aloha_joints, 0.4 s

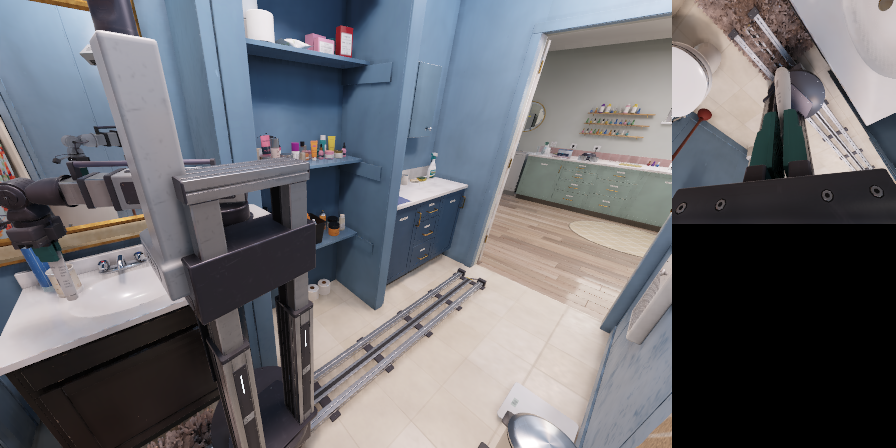R joints -61 41 26 0 -90 5, 278 408 353, 0 0 -100, 83 -56 0, 5. Torso joints 826. Base. Camera -702 283 754, 63 -65 -42, -71 -70 3
[-1.061, 0.041, 0.026, 0.002, -1.568, 0.091, 0.05, 0.826, 0.000, 0.000, 0.000]

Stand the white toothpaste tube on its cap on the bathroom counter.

[-1.242, 0.018, 0.004, 0.008, -1.572, 0.162, 0.00, 0.826, 0.000, 0.000, 0.000]
